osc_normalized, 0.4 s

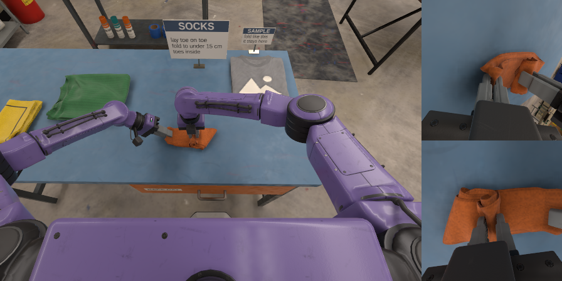R 480 70 874, 0 -1 -100, -3 100 -1, 18. L 484 177 864, 3 -68 -73, 3 -73 68, 7. Base. Head 0 63. Camera 113 0 1536, 45 0 -89, 0 -100 0

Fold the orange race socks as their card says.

[0.001, -0.014, 0.005, 0.000, 0.000, 0.000, 0.34, 0.000, -0.003, -0.001, 0.000, 0.000, 0.000, 0.91, 0.000, 0.000, 0.000, 0.000, 0.000]
